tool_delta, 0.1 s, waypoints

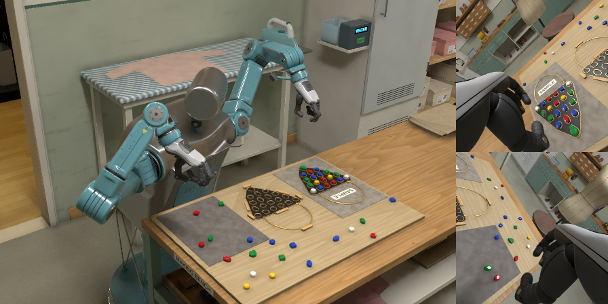R -89 812 1354, 0 100 0, 88 0 -48, 21, tips 16 22 107, 17 72 108, 6 43 75. L 281 814 1799, 0 100 0, -63 0 78, 21, tips 16 -22 107, 17 -72 108, 6 -44 74. Base. Camera 1842, 0 46 89, 100 -1 0

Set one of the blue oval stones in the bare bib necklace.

R499499500500500500499t500500500i500499500m500500500 L501501499500500500501t500500500i499500500m500500499 B520519514
